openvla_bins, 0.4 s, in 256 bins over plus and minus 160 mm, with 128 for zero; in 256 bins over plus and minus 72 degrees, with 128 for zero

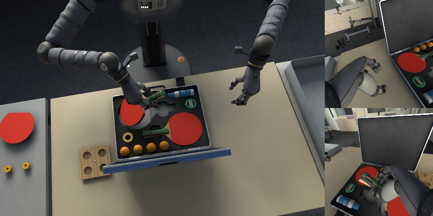R -44 -40 1077, 63 20 75, 16 91 -37, 23, tips 15 26 124, 23 65 125, 6 64 125, -10 43 56, -22 42 51. L 290 -55 1085, -40 40 82, -13 -91 38, 47, tips 15 -16 124, 24 -78 126, 6 -77 125, -10 -41 66, -22 -39 59. Base. Camera 1138, -2 -39 -92

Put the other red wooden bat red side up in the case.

154 143 173 117 96 142 23 128 128 128 128 128 128 128 128 128 128 128 128 128 128 128 128 128 128 128 128 128 124 128 128 128 128 128 128 128 128 128 128 128 128 128 128 128 128 128 128
